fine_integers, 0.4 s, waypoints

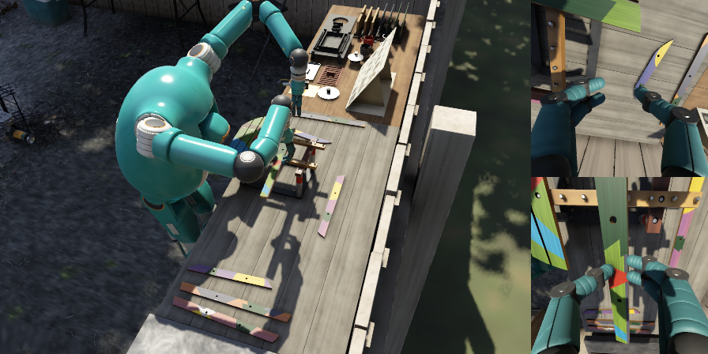R 384 9 958, -4 0 -100, 100 -4 -4, 15, tips 0 -16 144, 12 16 145, -12 16 145. L 384 335 951, 0 0 -100, -8 100 0, 38, tips 0 29 145, 12 -27 146, -12 -27 146. Base. Camera 691 -1298 2134, -19 70 -69, 97 25 -2
38442,909,95823,-22452,-21610,399,1517,0,-1596,14377,1152,1627,14521,-1152,1635,14515,38447,33481,95109,1211,-31345,-33,3849,0,2880,14548,1151,-2670,14610,-1152,-2687,14636,0,0,0

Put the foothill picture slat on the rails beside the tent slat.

38554,877,95781,-22446,-21605,420,50,0,1326,12634,1151,-368,13728,-1152,-311,13768,38551,33447,95054,1209,-31335,-30,3855,0,2835,14529,1152,-2657,14602,-1151,-2673,14627,-2358,4473,-590
